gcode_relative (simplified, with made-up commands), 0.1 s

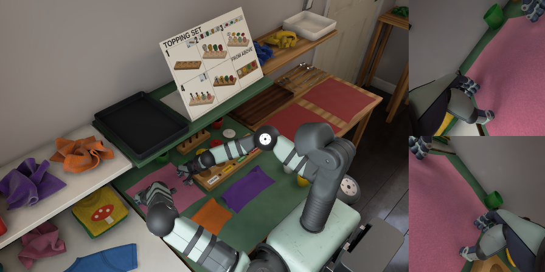R 626 -1 19, 0 0 -100, 100 -1 0, 53, tips 13 6 104, 18 72 105, 4 72 105, -11 72 102. L 629 200 17, -1 0 -100, -100 1 1, 52, tips 13 -7 105, 18 -71 105, 4 -72 105, -10 -73 103. Base. Camera -126 573 1165, 54 -49 -69, -68 -73 -1

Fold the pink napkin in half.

T1 G91 G1 X-0.1 Y-0.1 Z-2.5 A0.0 B0.0 C0.0 S52.7
T2 G91 G1 X-0.2 Y0.2 Z-2.1 A0.0 B0.0 C0.0 S52.7
